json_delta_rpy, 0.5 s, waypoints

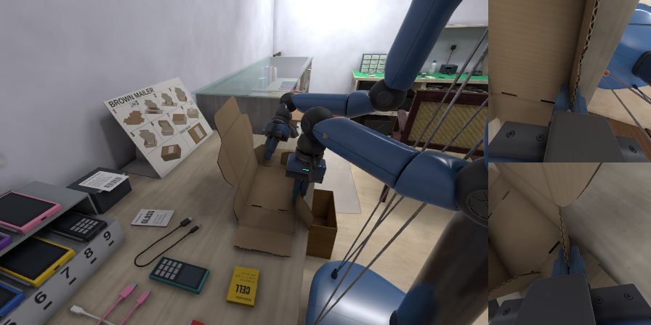R 481 -151 854, 19 66 -73, 87 -45 -18, 7. L 328 42 848, 11 2 -99, -98 -15 -12, 7. Base. Camera 266 567 1266, 34 -79 -51, -93 -37 -3

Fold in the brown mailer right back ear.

{"right": {"position": {"x": -8.2, "y": 9.6, "z": 0.0}, "rotation": {"roll": -8.7, "pitch": 7.3, "yaw": -17.8}, "grip": 0.06}, "left": {"position": {"x": 0.8, "y": -0.8, "z": -0.8}, "rotation": {"roll": -0.5, "pitch": -0.3, "yaw": -0.4}, "grip": 0.00}}
